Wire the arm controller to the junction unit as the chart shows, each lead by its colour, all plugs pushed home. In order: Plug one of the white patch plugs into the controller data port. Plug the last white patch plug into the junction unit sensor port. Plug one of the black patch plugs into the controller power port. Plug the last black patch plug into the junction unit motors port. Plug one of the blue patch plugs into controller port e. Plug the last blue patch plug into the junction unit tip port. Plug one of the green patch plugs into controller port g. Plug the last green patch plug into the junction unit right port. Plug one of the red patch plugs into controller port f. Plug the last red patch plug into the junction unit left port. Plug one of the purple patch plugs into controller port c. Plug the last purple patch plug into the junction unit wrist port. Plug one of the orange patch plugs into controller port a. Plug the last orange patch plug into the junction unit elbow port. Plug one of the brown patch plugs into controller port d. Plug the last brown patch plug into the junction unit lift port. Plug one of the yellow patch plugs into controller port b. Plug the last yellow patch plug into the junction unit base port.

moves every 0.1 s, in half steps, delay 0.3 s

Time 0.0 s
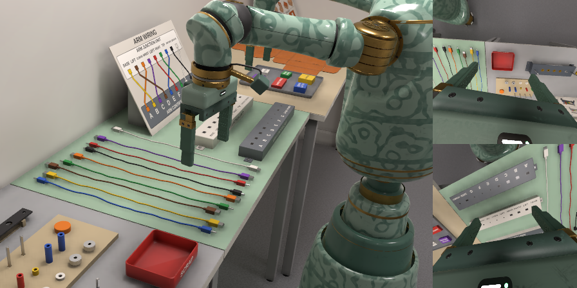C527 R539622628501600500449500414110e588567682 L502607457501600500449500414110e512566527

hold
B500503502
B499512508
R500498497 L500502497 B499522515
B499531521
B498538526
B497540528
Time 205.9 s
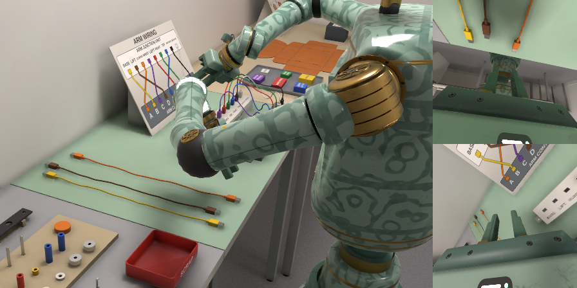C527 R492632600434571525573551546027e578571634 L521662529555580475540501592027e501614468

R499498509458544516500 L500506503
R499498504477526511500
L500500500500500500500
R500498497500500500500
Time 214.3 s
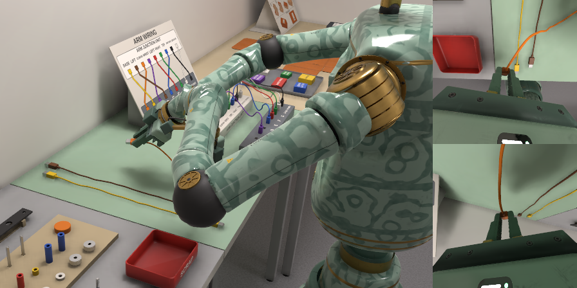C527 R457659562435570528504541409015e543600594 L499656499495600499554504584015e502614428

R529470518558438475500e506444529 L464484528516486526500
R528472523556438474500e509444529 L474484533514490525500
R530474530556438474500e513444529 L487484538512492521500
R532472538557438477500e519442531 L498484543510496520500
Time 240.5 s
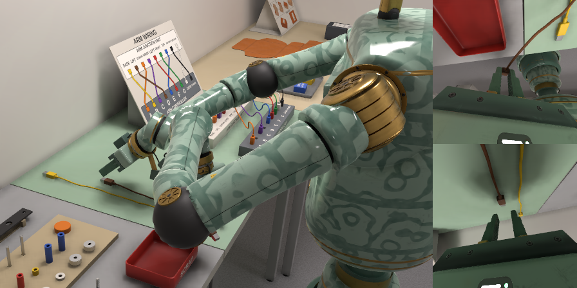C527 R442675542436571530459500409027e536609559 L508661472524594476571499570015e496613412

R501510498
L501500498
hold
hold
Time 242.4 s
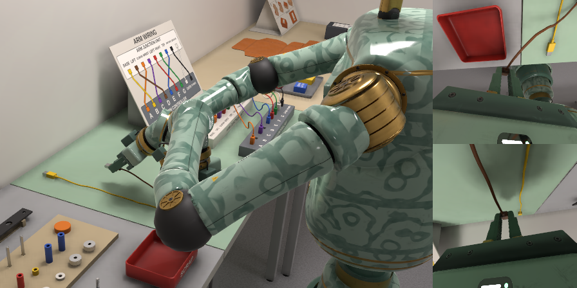C527 R447666541435570530470512405015e537604570 L500659477509599489562503578015e497614411

R527470520556438474500 L458482526517482527500
R527470520556436474500 L458482526517482527500
R527470520556438474500 L460482528517482527500
R527470520556438474500e504438528 L466482530516486526500
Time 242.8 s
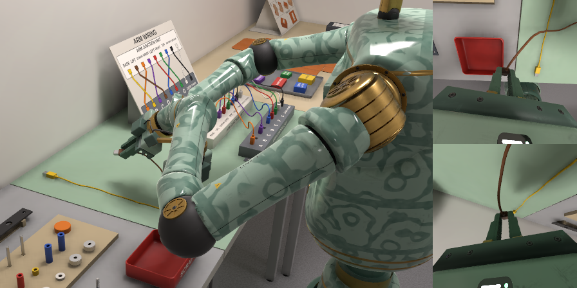C527 R452658544434569529509545411015e537597578 L491656482492600501552503585015e498616411

R528470526558438475500e507436528 L474484533514490525500
R530472534558438475500e512440531 L487486538512492521500
R532474538558440475500e516444532 L498486543510496520500
R534474545558440475500e522442531 L502484548509498519500
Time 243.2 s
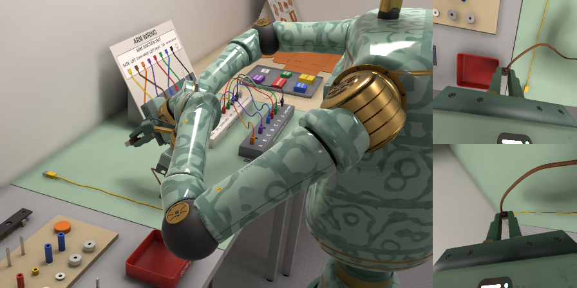C527 R459651550434570526559570460015e539582588 L482651490469594512539501592015e500619413

R535474548557440477500e526442532 L506484549507500518500
R535474548558438478500 L511486550507502518500
R535476548558440478500e536464536 L509488549507500518500
R533476549557442477500e542478541 L507486548505500516500
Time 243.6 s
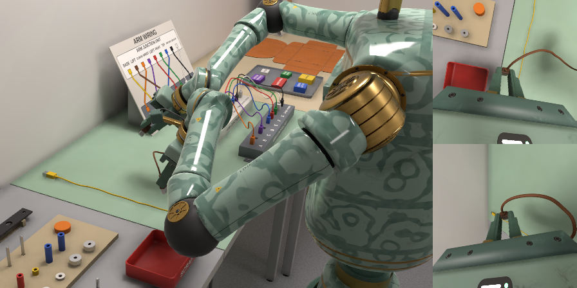C527 R465646557434571526575564515015e542573593 L481649498457589517536500593015e500621419

R533478546555444479500e543484539 L509486549505500516500
R529480538549450481500e541494535 L509484549507500518500
R522482531538460486500e536494529 L507486548508500516500
R513490519524474491500e521492515 L508488540506500512500
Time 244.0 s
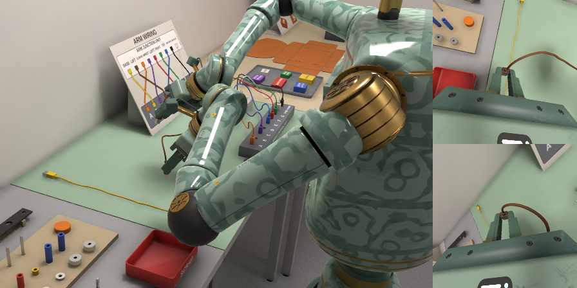C527 R474640570434571526559527576015e553563603 L483645511444580521537501593015e501625432

R507494510512486494500 L505490531505500511500
L503494520504502508500
R503498500503500500500 L503496510
R501500498
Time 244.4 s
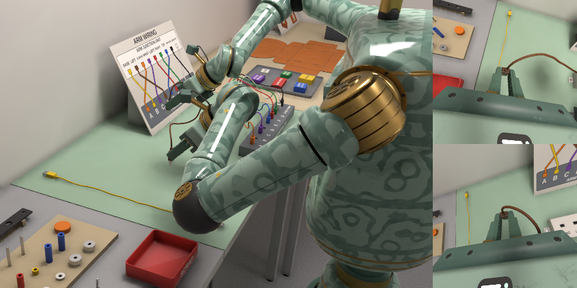C527 R478638575434570526538503592015e557562607 L484643520437574524536500593015e501625439

R500500500500500500500
hold
hold
hold
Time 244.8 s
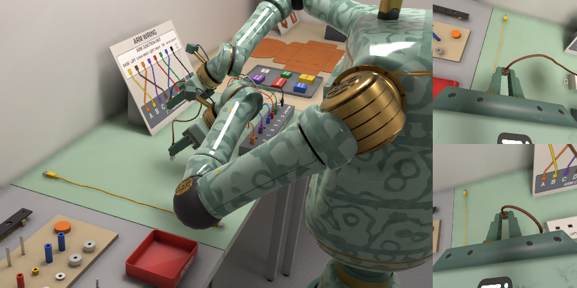C527 R478637576434571526536500593015e558562607 L484642522434571526537500593015e501625441

hold
B500498500
B499493500
B498487500
L503498502499500502500 B498481500
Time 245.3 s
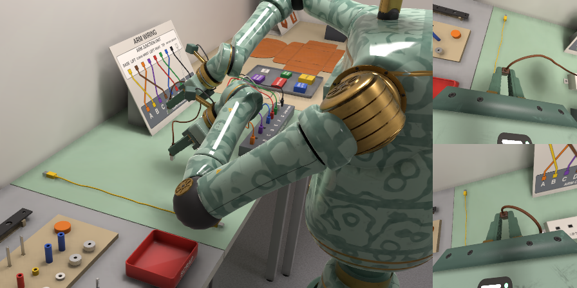C527 R478637576434571526536500593015e558562607 L484642523434571526537500593015e501625441

B497475500
B496470500
B496465500
B495460500
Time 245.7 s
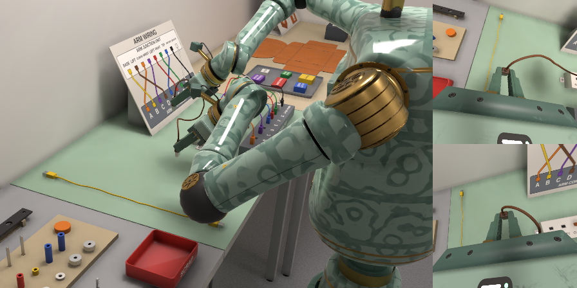C527 R482637583434571526536500593015e562562615 L488642530434571526537500593015e506625449

B494455499
B494453499
B494450500
B494448500
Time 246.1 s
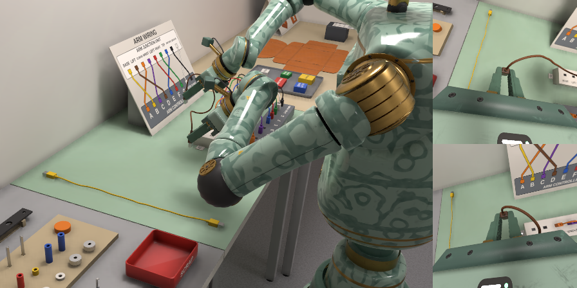C527 R489637597434571526536500593015e568562626 L496642543434571526537500593015e512625460

B493446500
B493446500
B493446499
B493445499
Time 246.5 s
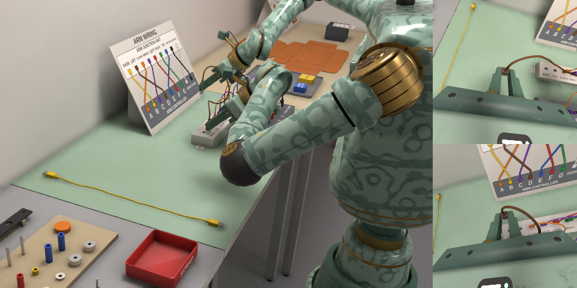C527 R500637617434571526536500593015e579562646 L506642564434571526537500593015e522625480

B494447500
B494450500
B494452500
B494455500
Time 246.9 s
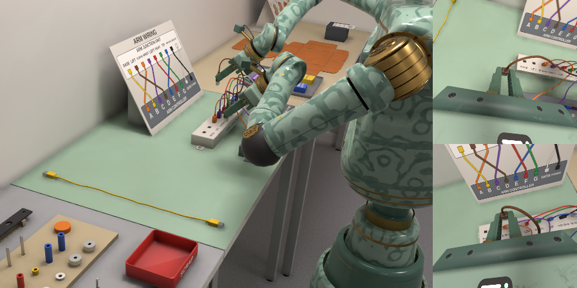C527 R512637639434571526537500593015e591562667 L518642585434571526537501593015e534625502

B495458499
B496463499
B496468500
B496473500
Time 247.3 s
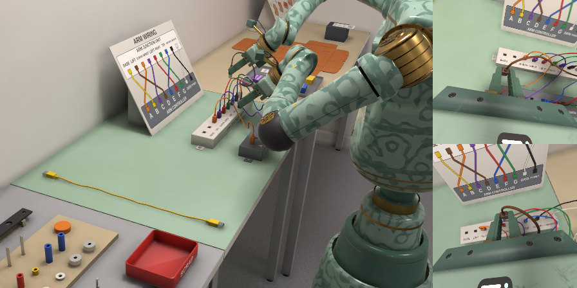C527 R524637659434571526537500593015e603562690 L530642606434571526537501593015e546625525

B497479500
B498485500
B499491500
hold
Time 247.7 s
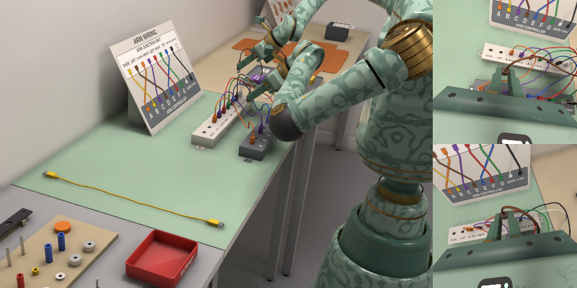C527 R530637670434571526537500593015e609562701 L536642617434571526537501593015e552625536

hold
hold
hold
hold
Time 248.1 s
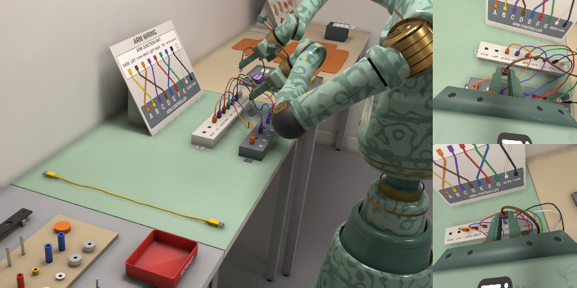C527 R531637672434571526537500593015e610562703 L537642619434571526537501593015e553625538

R507506508e510514510 L515504503
R513516517e522532521 L534510508
R520522527e528532523 L559520514
R524526532 L577528517500498500500
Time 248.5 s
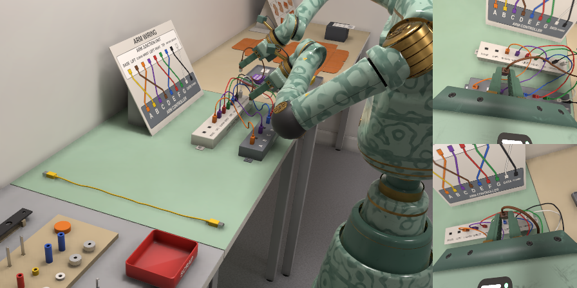C527 R531638673434571526537500593015e611563704 L538642619434571526537500593015e554625538

R520522527 L571542515
R514516518 L552556511
R507508508 L522564507501500498500
R502502501 L498562506
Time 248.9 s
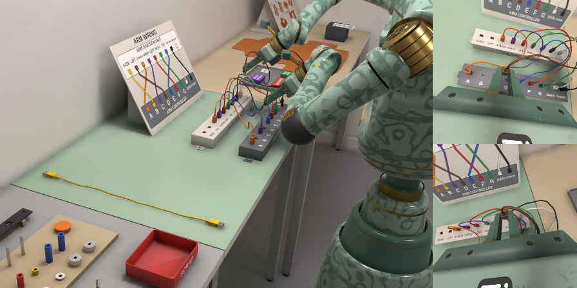C527 R535643679434571526537500593015e617568708 L552649622434571526536500593015e563633544

L479540509
L467516511
L470500510
L480492507
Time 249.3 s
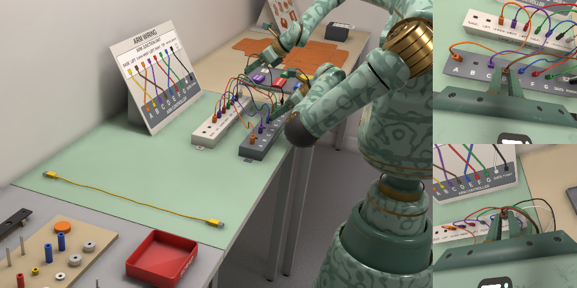C527 R536644680434571526537500593015e618569709 L554661624434571526536500593015e563633543

L490492503
L497494500
hold
hold
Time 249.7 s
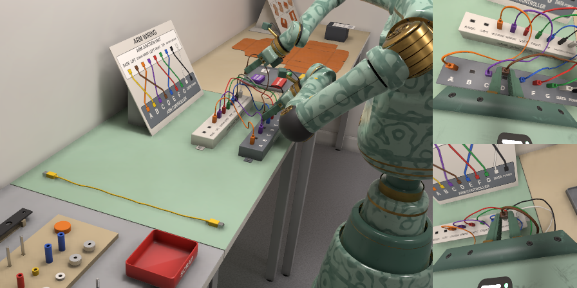C527 R536644680434571526537500593015e618569709 L548661626435571526537500593015e559629544

hold
hold
R502500501
hold
R502498501
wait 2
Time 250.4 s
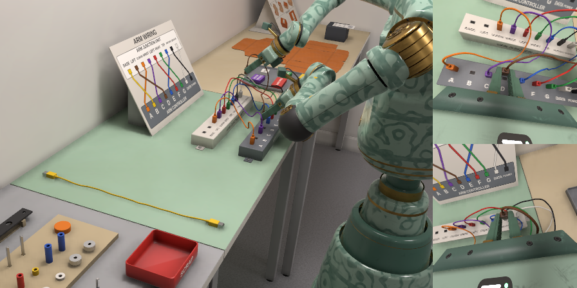C527 R536644680434571526537500593015e618569709 L548661626434571526537500593015e559629544

hold
L502502501
L503506502
L506508502500498500500
L508508503
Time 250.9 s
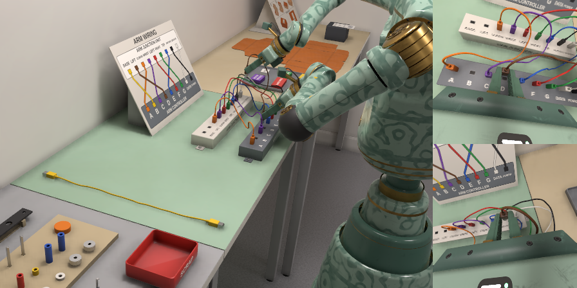C527 R536644680434571526537500593015e618569709 L548661626434571526537500593015e559629544

L508508503
L506508502
L506508502
L504508501
